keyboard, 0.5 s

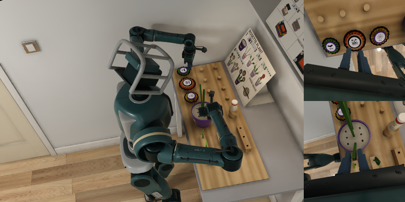R 150 1396 1072, -6 83 56, 99 0 10, 18. L 88 1408 1442, 0 100 0, -29 0 -96, 18. Base. Camera 1609, -8 76 64, 99 10 0

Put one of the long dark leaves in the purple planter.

R> d3 r23 s18
